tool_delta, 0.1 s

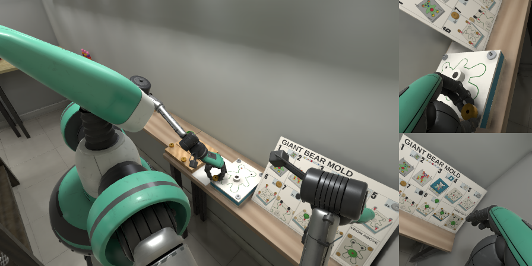R 248 440 259, 0 100 0, 83 0 55, 96, tips 15 -12 123, 21 106 124, 4 106 125, -13 107 122, -28 104 102. L 46 744 665, 0 100 1, -100 0 1, 17, tips 18 -30 124, 25 -63 125, 6 -61 124, -10 -43 56, -22 -42 51. Base. Camera 810, -2 60 80, 100 3 0

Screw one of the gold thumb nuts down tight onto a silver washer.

R499500500 L502500503499501510485t493469486i496517494m499511495r500500500l501501500 B500500500
